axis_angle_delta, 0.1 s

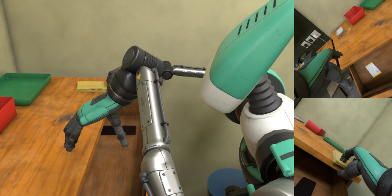R 602 -446 173, 70 6 -72, 71 4 70, 30, tips 15 24 125, 24 69 125, 6 69 126, -10 40 66, -22 40 59. L 548 84 286, 0 0 -100, -100 0 0, 96, tips 15 12 123, 21 -106 124, 4 -106 125, -13 -107 122, -28 -104 102. Camera 405 631 684, 5 -89 -46, -100 -6 0

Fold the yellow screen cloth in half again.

right position: 0.0 0.1 -0.1; rotation: 0.00 -1.00 0.01 0.9; gripper: 3.0; thumb: 0.0 0.0 0.0; index: 0.0 0.0 0.0; middle: 0.0 0.0 -0.1; ring: 0.0 0.0 -0.1; little: 0.0 0.0 0.0
left position: 0.0 0.0 0.0
